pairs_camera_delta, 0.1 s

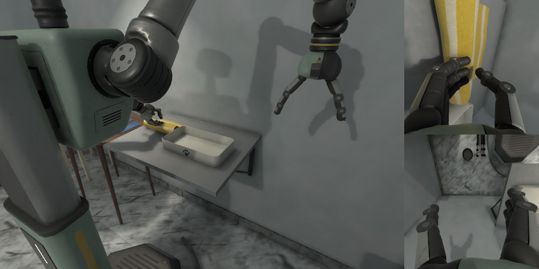R 282 -64 531, 2 89 46, -88 -20 42, 126, tips 0 -75 145, 23 74 147, 0 74 147, -23 74 147. L -255 -88 1187, 43 33 84, 39 -91 16, 10, tips 0 16 145, 23 -11 145, 0 -11 145, -23 -11 145. Base. Camera 1338, -2 -89 -46

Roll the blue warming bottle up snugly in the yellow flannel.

R: position x=+0 y=+0 z=+1 rotation rx=-0.1 ry=+0.0 rz=+0.1 | L: position x=+19 y=-15 z=+27 rotation rx=+3.5 ry=+0.9 rz=-1.9 grip=+4 thumb thumb_x=+0 thumb_y=+0 thumb_z=+0 index index_x=+0 index_y=-4 index_z=+1 middle middle_x=+0 middle_y=-4 middle_z=+1 ring ring_x=+0 ring_y=-4 ring_z=+1 | base forward=+0 left=+0 turn_left=+0.0
